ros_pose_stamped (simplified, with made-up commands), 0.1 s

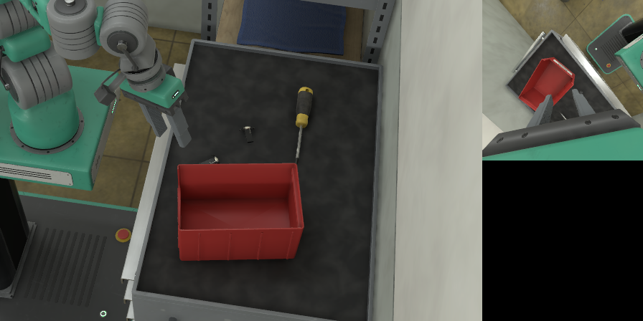R 379 -185 257, 27 -2 -96, -85 46 -25, 46. Camera 554 -1046 1409, -3 58 -81, 99 13 6
pose: {position: {x: 0.3791, y: -0.1847, z: 0.2568}, orientation: {x: -0.513, y: 0.847, z: -0.079, w: 0.114}}
gripper: {position: 0.0463}

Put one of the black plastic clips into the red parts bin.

pose: {position: {x: 0.3800, y: -0.1662, z: 0.2404}, orientation: {x: -0.464, y: 0.869, z: -0.039, w: 0.169}}
